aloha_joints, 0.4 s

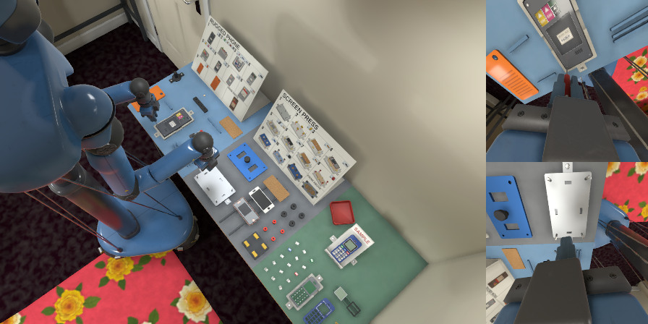R joints 12 -12 126 0 -112 70, 367 -270 138, 0 0 -100, -99 -15 0, 0. L joints -27 -18 122 -1 -103 -14, 321 105 94, 0 0 -100, -66 -75 0, 13. Torso joints 792. Base. Camera 151 -775 1407, 25 31 -92, 79 -62 0
[-0.479, -0.316, 2.135, -0.012, -1.795, -0.242, 0.14, 0.202, -0.214, 2.194, -0.001, -1.961, 1.214, 0.00, 0.792, 0.000, 0.000, 0.000]

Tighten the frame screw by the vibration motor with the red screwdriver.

[-0.475, -0.312, 2.122, -0.011, -1.793, -0.513, 0.01, 0.201, -0.212, 2.194, -0.001, -1.962, 1.215, 0.00, 0.792, 0.000, 0.000, 0.000]
